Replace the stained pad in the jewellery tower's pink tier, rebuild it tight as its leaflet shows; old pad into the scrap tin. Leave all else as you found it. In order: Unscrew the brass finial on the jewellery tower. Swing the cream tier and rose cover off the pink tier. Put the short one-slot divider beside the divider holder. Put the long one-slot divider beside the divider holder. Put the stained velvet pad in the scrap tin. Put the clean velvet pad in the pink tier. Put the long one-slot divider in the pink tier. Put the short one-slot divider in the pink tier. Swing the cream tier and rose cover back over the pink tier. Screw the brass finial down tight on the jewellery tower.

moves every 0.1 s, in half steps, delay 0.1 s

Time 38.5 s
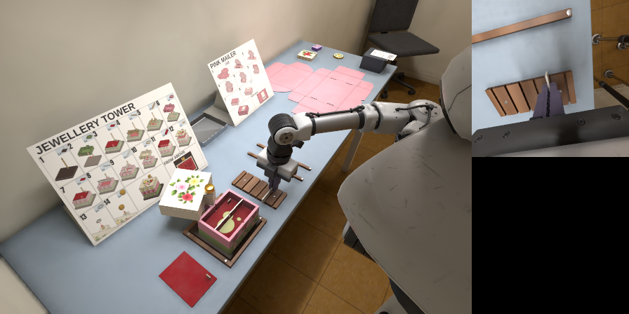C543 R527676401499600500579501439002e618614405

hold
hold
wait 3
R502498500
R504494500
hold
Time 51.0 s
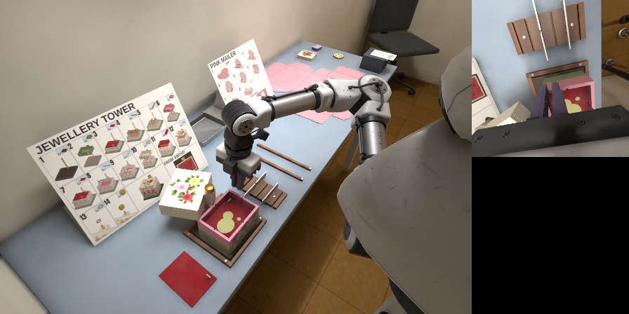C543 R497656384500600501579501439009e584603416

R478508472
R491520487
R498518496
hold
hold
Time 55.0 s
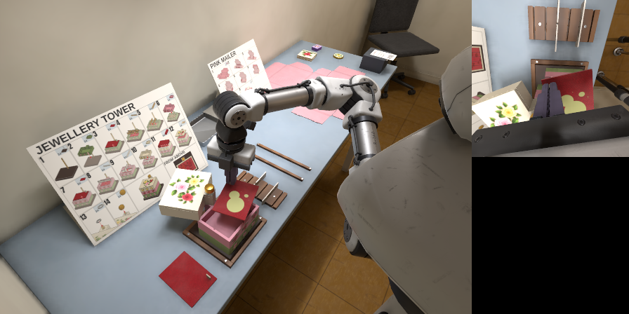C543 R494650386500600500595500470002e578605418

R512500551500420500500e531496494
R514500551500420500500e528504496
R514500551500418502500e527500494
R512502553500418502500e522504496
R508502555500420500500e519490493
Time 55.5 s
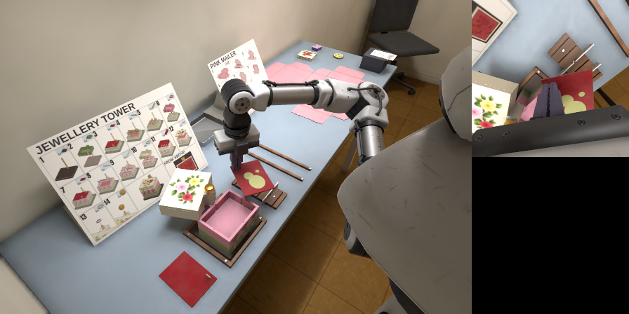C543 R498650399500600500592501540002e586608418

R503506560500420500500e510498497
R495506566500418500500e500514504
R489510571500418502500e489522507
R478516577500418502500e482502505
R470518584502420502500e471500506
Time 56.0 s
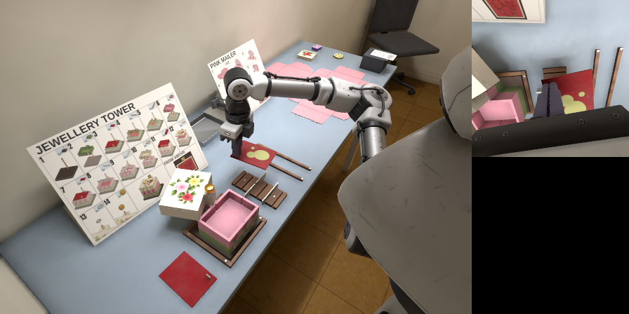C543 R498652416500600499543501590002e587610418

R459522591502420502500e451516512
R448528600502418502500e437528515
R438532608502420502500e421526514
R431536611502422502500e407526511
R427536613502424502500e395520504
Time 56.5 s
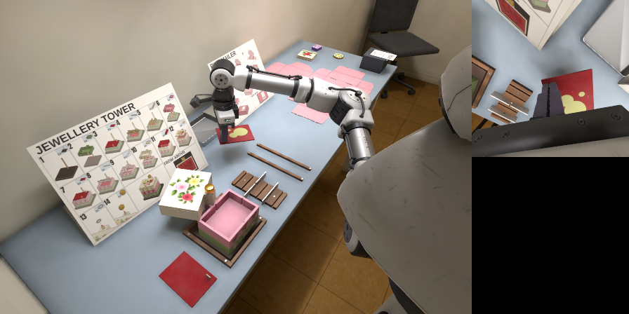C543 R487658440500600499473501596002e574614420

R430536609502426502500e388518498
R439532590502438502500e398516490
R455530569502452502500e417512488
R473530542504472502500
R487528519504488500500
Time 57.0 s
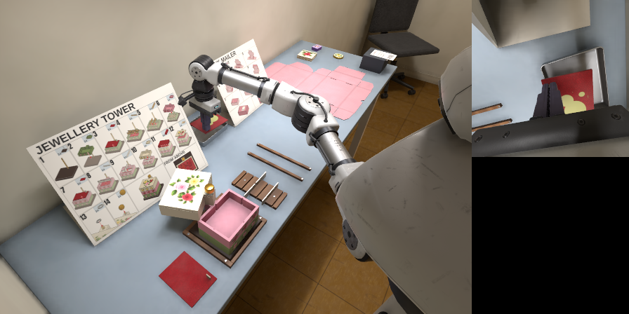C543 R471666464500600498424501566002e548619419

R494518506502496500500
hold
hold
hold
R496510496
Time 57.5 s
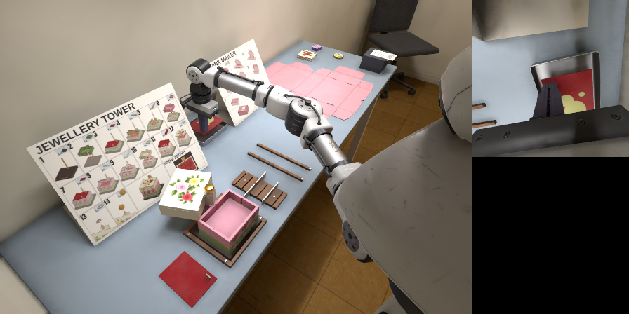C543 R469670467500600500421500561002e545621419

R492520493
R492530495
R496532498
R500528500
R502518500
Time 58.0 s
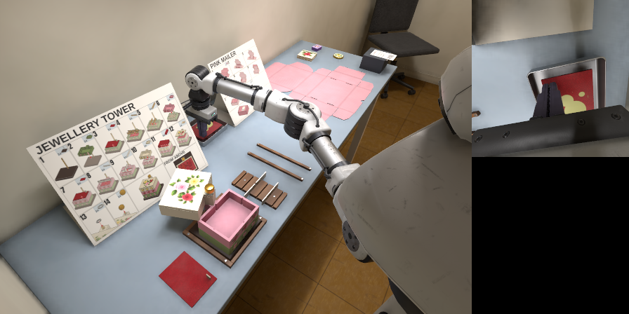C543 R468676466500600500421500561002e545624419

R502508500
R500504500
hold
hold
R500502500498498500512
hold
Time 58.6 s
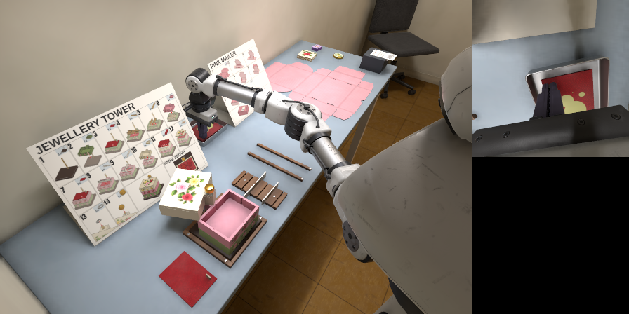C543 R468677466500600501421500561002e545625419

hold
hold
hold
hold
R500480500
R500458500
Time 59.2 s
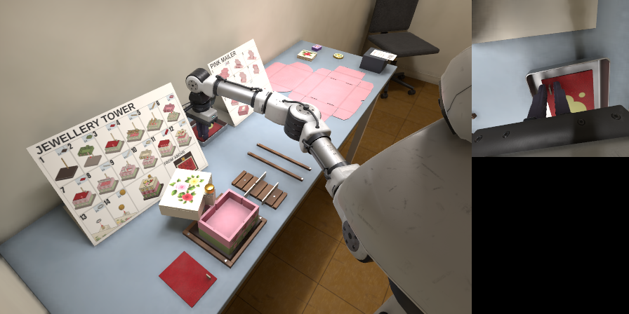C543 R468678466500600500420500560014e545625419

R500432500
R506414496500496500500e500454496
R532398476500474500500e544444501
R562390453500450502500e586442508
R569394433500440502500e598450505
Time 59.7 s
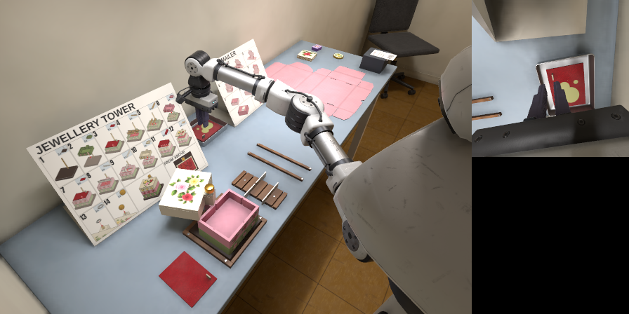C543 R471660464500600500416500555014e547616419

R558406418500442500500e587440495
R538432397498448500500e569446491
R521456377498452500500e555464492
R508480364498458500500e536488497
R499492359498462500500e520494498
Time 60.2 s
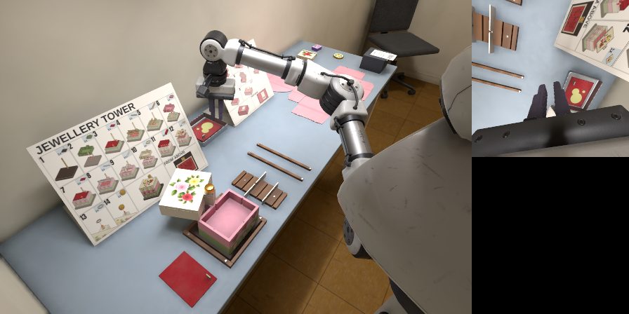C543 R483639441500600501400500510014e568603418

R495498357498466500500e506496498
R493500357498466500500e492496499
R493500357498464500500e482496499
R493500359498464500500e470494498
R493500357498464500500e460492497
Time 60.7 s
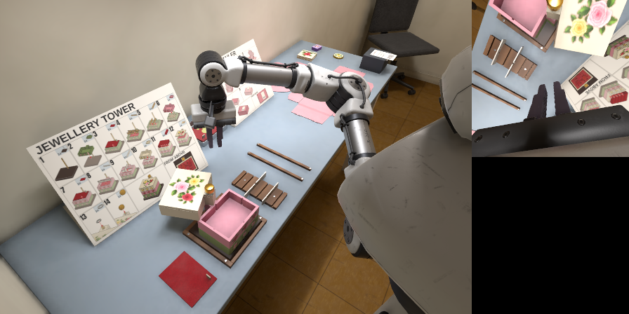C543 R482638405500600501402500478014e570602418

R493500357498466500500e450488496
R493502357498466500500e440488493
R493502357498464500500e429486489
R493504357498464500500e419484482
R492508361498466500500e403500481
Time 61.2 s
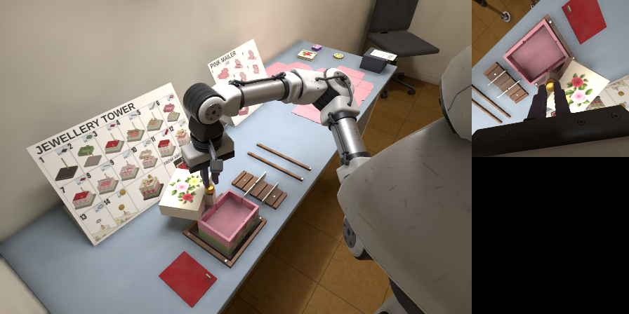C543 R481639369500600501414500449014e556598416

R492528367498468500500
R493550379498470500500
R495576403500476500500e421518478
R497592428498482500500e437526481
R497596456498490500500
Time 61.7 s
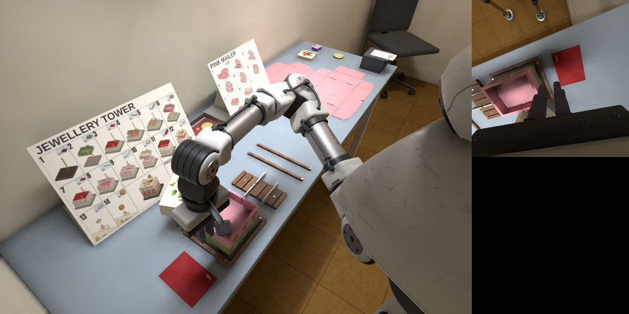C543 R479648338500600501431501428014e533600410

R500588476498494500500
R501566490
R500544496
R498522500500500502500e500502500
Re502496500
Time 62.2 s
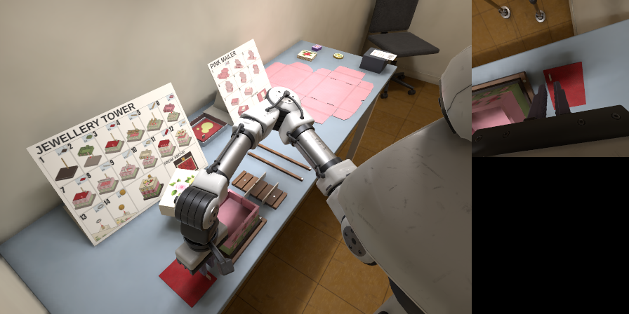C543 R479668331501600500435501424014e526608409

R500500500
hold
R500502500
R502512500
R504526500
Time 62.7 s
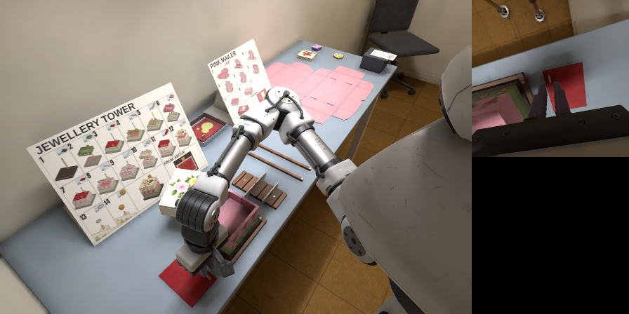C543 R479669331500600500435500424014e526607409

R502536500
R500538500
R500536498
R500530498
R500516500
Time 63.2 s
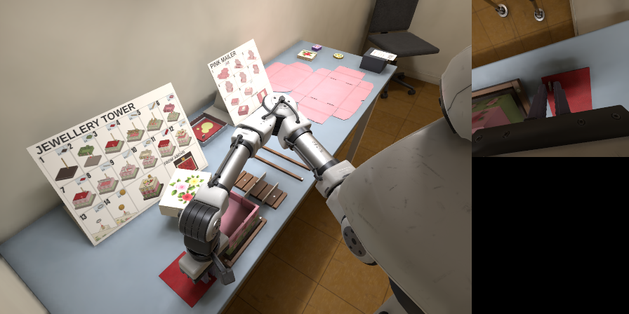C543 R480678331500600500435500424014e525612409

hold
hold
R500500500500500500486
hold
hold
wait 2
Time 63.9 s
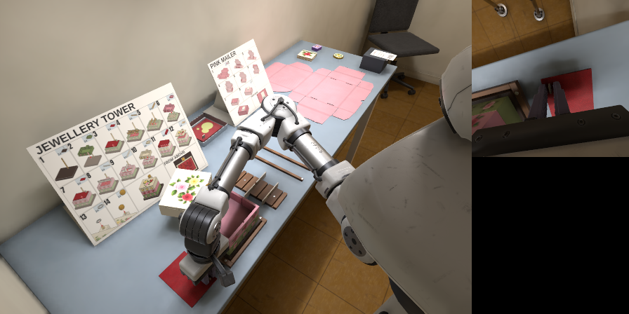C543 R480679331500600500435500424005e524613410

hold
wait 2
R500480500e504482498
R500458500
R502430502500506500500
R506410504500514500500
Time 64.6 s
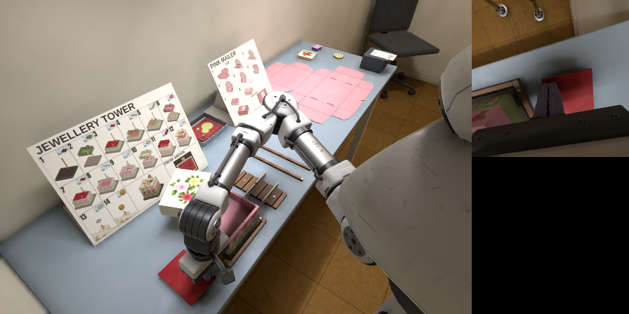C543 R480675331500600500435500424002e525610409

R510394507500530500500e526442496
R515390509500546500500e537430495
R521404512500564498500e538444497
R525428514500576498500e534472505
R527452516500582498500e536480505
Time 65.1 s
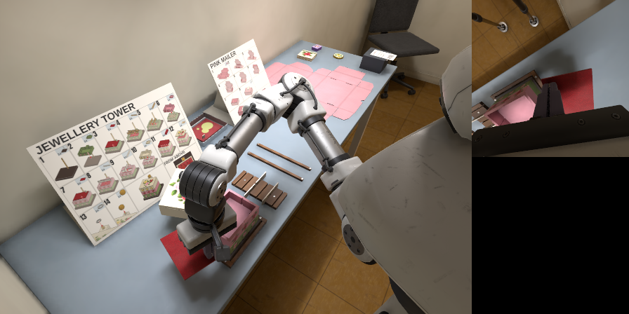C543 R483650333500600500414500449002e533597409

R527468516502582500500e529494508
R529478516502582500500e534490507
R527482516500582498500e531494508
R523484518500582498500e533492509
R521486520500582500500e540490507
